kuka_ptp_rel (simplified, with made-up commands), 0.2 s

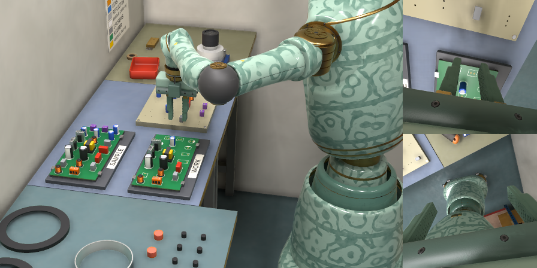R joints 145 36 -89 113 -94 123 -142, 402 -129 301, 0 0 -100, 0 -100 0, 110. L joints 112 68 -99 121 122 -103 6, 463 313 57, 0 0 -100, -98 -20 0, 28. Torso joints 179. Base. Camera -228 1787 953, 33 -80 -51, -92 -39 1

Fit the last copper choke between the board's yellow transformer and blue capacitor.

R: PTP_REL {A1 0.03, A2 -0.05, A3 0.02, A4 -0.03, A5 0.01, A6 0.03, A7 0.01}
L: PTP_REL {A1 1.30, A2 -8.61, A3 -1.62, A4 -1.30, A5 -0.10, A6 2.10, A7 6.41}
L: GRIP(28.7)
